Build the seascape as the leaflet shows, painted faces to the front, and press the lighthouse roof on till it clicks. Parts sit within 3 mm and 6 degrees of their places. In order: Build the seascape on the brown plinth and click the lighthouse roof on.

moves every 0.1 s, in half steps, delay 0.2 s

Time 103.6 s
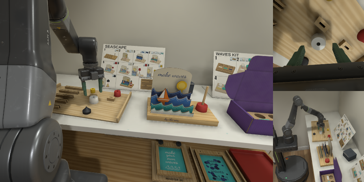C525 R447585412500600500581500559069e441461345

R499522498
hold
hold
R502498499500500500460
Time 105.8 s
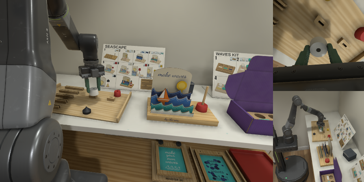C525 R448577412500600500581500559043e442460342

R605436488500506500500
R618458486499508498500
R624472485499508498500
R626478484499508498500
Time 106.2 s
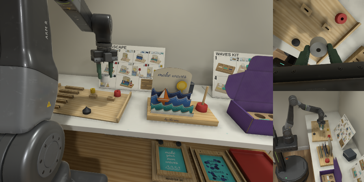C525 R467559409499600501583500556043e448455331

R627478485499508498500
R627478485499510498500
R625480486499510498500
R624478485502510499500
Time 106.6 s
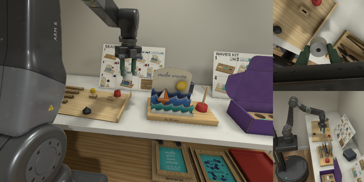C525 R498554406499600500587501550043e459456331

R624478485502510499500
R626478484499510498500
R625478486499510498500
R625478486501510497500
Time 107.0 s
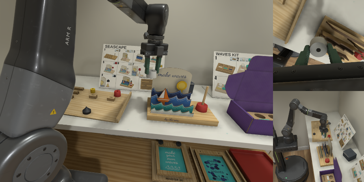C525 R522549403499600500590500544043e467458334

R624478485501508497500
R623478483500508500500
R622478484500508500500
R620482485499508498500
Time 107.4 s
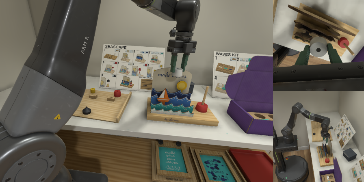C525 R550545399500600500593500538043e481463339

R613498485499506498500
R599518487502504499500
R567536492
R532540493
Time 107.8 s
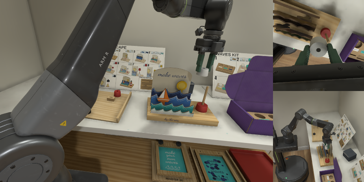C525 R579544396499600500595501532043e501477345

R508524497
R499506498499502498500
hold
R497500499500500500500
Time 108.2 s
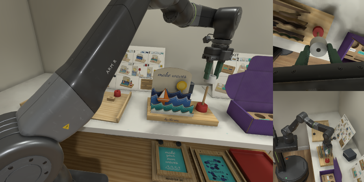C525 R583550395500600500595500532043e505480346

hold
R496508498
R496518498
R496520498
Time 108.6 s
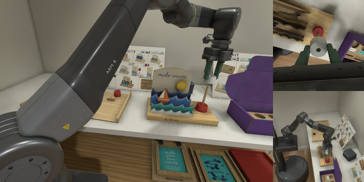C525 R583551395500600500595500532043e505480346

R499516498
R499514498
R496516498
R496520498
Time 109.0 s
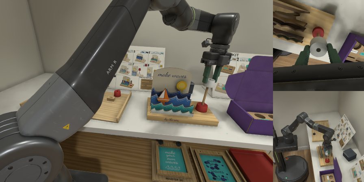C525 R583555395500600500595500532043e505481347

R499526498
R499536498
R499544498
R499552498
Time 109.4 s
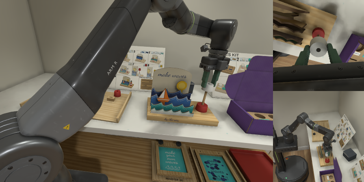C525 R583562395500600500595500532043e506482348

R499554498
R499552498
R499544498
R499532498
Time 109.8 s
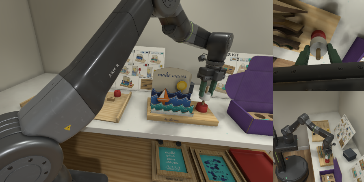C525 R583574395500600500595500532043e508485349

R499520498500500500512
R499508498
hold
R499500498
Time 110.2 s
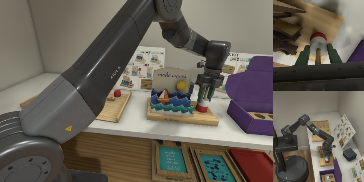C525 R583579395500600500595501532043e509486350

hold
R497498499
hold
hold
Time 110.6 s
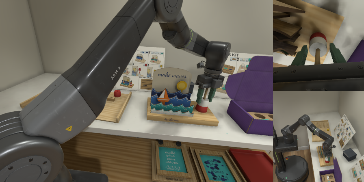C525 R583579395500600500595500532055e509487350

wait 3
R496496498
hold
R496498498
hold
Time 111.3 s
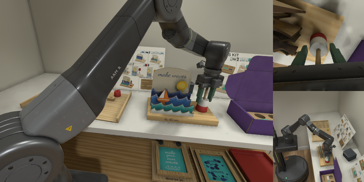C525 R583579395500600500595500532055e509486350

hold
R497468499
R497434499
R495402496
R492384496
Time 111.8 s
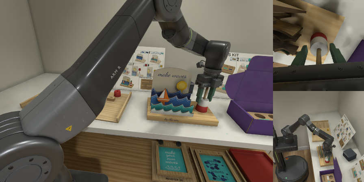C525 R583575395500600500595500532055e507484349

R488374493
R478374488500500500508
R461384480
R442404471
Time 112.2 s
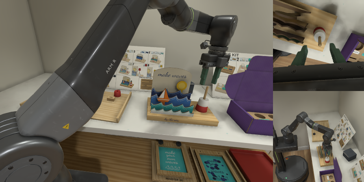C525 R581553395500600500595500532055e504479346

R420448462
R405490458
R391522462
R383538472
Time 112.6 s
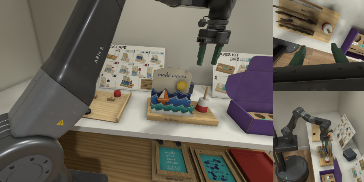C525 R569534389500600500595500532063e492468338

R380544486
R379546501
R380546517
R383544530500502500500
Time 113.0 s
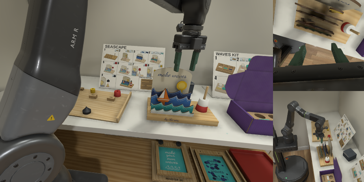C525 R545541384500600500595500532063e475457327

R386544542
R389544550
R394542561
R399540572
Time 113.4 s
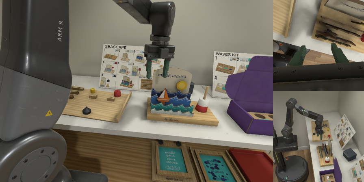C525 R519551391501600500595499531063e465454326

R407538581
R412536587
R418538593
R423540594
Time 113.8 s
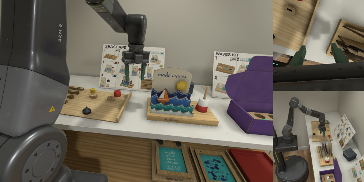C525 R497560406501600499595499531063e460457335

R432552589
R441562577
R460562553
R481552525
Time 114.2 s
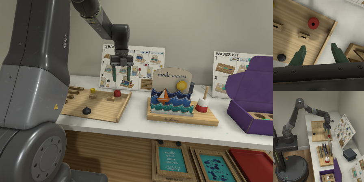C525 R481570426501600499595500531063e455464351

R496530508
hold
hold
hold
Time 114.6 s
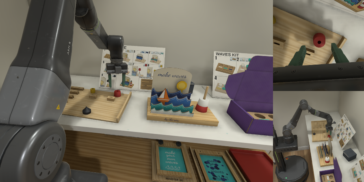C525 R475581434500600499595500531063e453471360

hold
hold
R503500501
hold
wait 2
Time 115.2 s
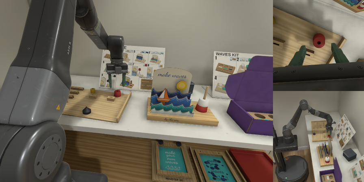C525 R475582434500600500595500531063e453471360

R501520497
R501544497
R499550498
R499540498
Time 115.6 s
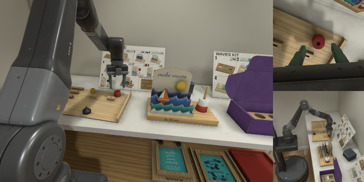C525 R475585434500600500595500531063e453471361

R501524497
hold
hold
R499498498500500500460
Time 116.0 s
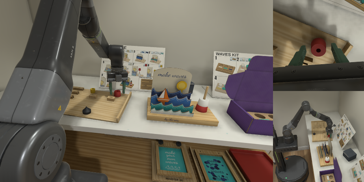C525 R476592434500600500595500531063e454475366

R499498498500500500460
R499498498500500500460
hold
R500498500500500500460
R500498500500500500490
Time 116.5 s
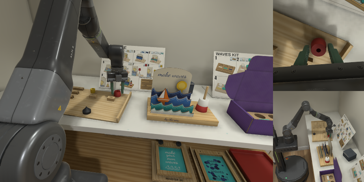C525 R475592434500600500595500531038e454475366

R501498497501500502490
R501498497501500502490
hold
hold
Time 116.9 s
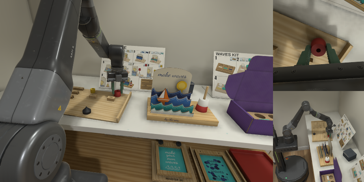C525 R475592434499600500595501531038e454475366

R499500498
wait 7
R498468497
R499432496
R507398488
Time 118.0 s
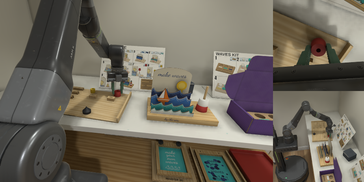C525 R475592434499600500595501531038e454474364

R516382477
R532382457
R549398436499500498500
R566426418
